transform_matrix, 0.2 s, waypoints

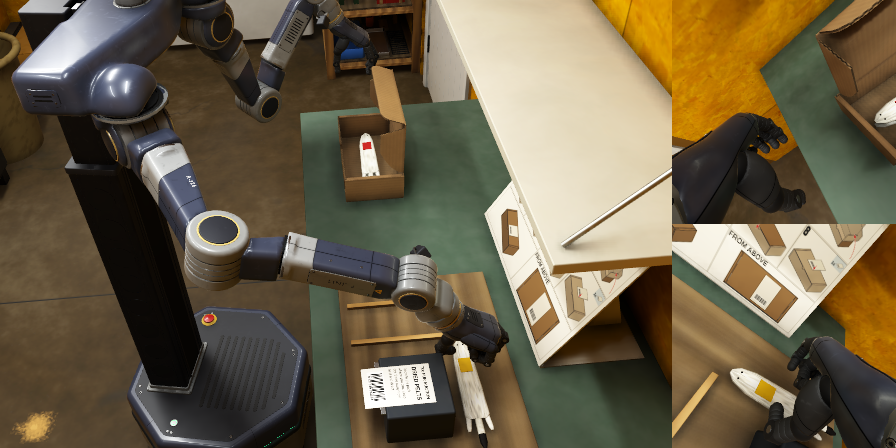R 661 -378 897, -5 0 -100, 98 19 -5, 30, tips 18 16 107, 16 78 108, 6 43 74, -10 40 66, -21 39 60. L 370 472 972, -8 -2 -100, -98 -17 9, 66, tips 15 -6 125, 21 -87 126, 4 -87 126, -13 -87 121, -28 -90 109. Base. Camera 573 -1124 1870, -13 73 -67, 99 13 -5
right matrix: -0.194 0.980 -0.051 0.661 0.981 0.194 -0.004 -0.378 0.006 -0.051 -0.999 0.897; gripper: 0.030; thumb: 0.018 0.016 0.107; index: 0.016 0.078 0.108; middle: 0.006 0.043 0.074; ring: -0.010 0.040 0.066; little: -0.021 0.039 0.060
left matrix: 0.168 -0.982 -0.084 0.370 -0.986 -0.167 -0.016 0.472 0.002 0.085 -0.996 0.972; gripper: 0.066; thumb: 0.015 -0.006 0.125; index: 0.021 -0.087 0.126; middle: 0.004 -0.087 0.126; ring: -0.013 -0.087 0.121; little: -0.028 -0.090 0.109
base: 0.000 0.000 0.000

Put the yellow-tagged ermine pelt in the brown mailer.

right matrix: -0.194 0.980 -0.052 0.661 0.981 0.194 -0.005 -0.380 0.005 -0.052 -0.999 0.895; thumb: 0.014 0.016 0.107
left matrix: 0.167 -0.982 -0.083 0.370 -0.986 -0.167 -0.016 0.472 0.002 0.085 -0.996 0.972; ring: -0.012 -0.087 0.121; little: -0.027 -0.090 0.109
